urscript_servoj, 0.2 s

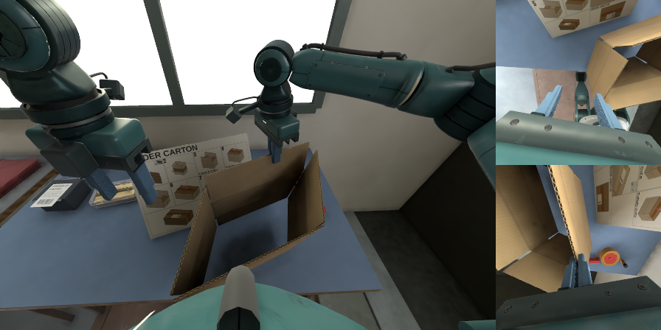R joints 102 24 -90 94 98 -100 -42, 460 -83 342, 3 -10 -99, 93 37 -1, 3. L joints 127 53 -98 128 122 -94 66, 305 179 398, -1 0 -100, -16 -99 0, 60. Torso joints 432. Base. Head -2 41. Camera 114 -4 618, 75 -3 -66, -4 -100 0
servoj([1.7888, 0.4150, -1.5633, 1.6369, 1.7111, -1.7388, -0.7318]) # right
rq_move(249) # right
servoj([2.2192, 0.9216, -1.7053, 2.2426, 2.1249, -1.6349, 1.1506]) # left
rq_move(115) # left
set_torso([0.432])
set_base([0.000, 0.000, 0.0000])
set_head([-0.0350, 0.7155])

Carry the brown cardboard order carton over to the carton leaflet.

servoj([1.7515, 0.3858, -1.5804, 1.5753, 1.6757, -1.7124, -0.7704]) # right
rq_move(255) # right
servoj([2.1735, 0.8583, -1.7242, 2.2125, 2.0753, -1.5870, 1.1668]) # left
set_base([0.000, 0.000, 0.0001])
